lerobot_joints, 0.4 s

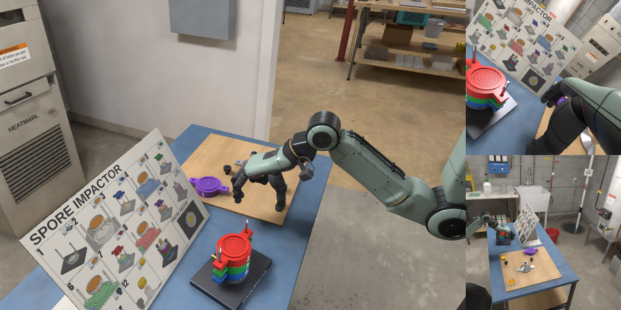R joints -47 -6 130 -2 -87 4, 363 317 917, 0 1 -100, 74 67 0, 89, tips 20 2 149, 31 110 150, 9 110 150, -14 48 80. Torso joints 682. Base. Camera -191 699 1520, 72 -39 -57, -46 -89 3
{"j1.pos": -46.7, "j2.pos": -6.1, "j3.pos": 129.8, "j4.pos": -2.4, "j5.pos": -86.6, "j6.pos": 3.8, "grip.pos": 77, "thumb_x.pos": 19.7, "thumb_y.pos": 2.1, "thumb_z.pos": 148.7, "index_x.pos": 30.5, "index_y.pos": 110.0, "index_z.pos": 150.1, "middle_x.pos": 8.6, "middle_y.pos": 110.1, "middle_z.pos": 149.9, "ring_x.pos": -13.6, "ring_y.pos": 48.4, "ring_z.pos": 79.6, "t1.pos": 682.1, "forward.pos": 0.0, "left.pos": 0.0, "turn_left.pos": 0.0}

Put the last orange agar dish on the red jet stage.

{"j1.pos": -29.2, "j2.pos": -7.1, "j3.pos": 128.5, "j4.pos": 6.0, "j5.pos": -84.7, "j6.pos": -8.0, "grip.pos": 77, "thumb_x.pos": 19.4, "thumb_y.pos": 1.4, "thumb_z.pos": 148.6, "index_x.pos": 30.5, "index_y.pos": 110.1, "index_z.pos": 150.1, "middle_x.pos": 8.6, "middle_y.pos": 109.9, "middle_z.pos": 149.9, "ring_x.pos": -13.5, "ring_y.pos": 48.4, "ring_z.pos": 79.7, "t1.pos": 682.0, "forward.pos": -0.2, "left.pos": 0.0, "turn_left.pos": 0.0}
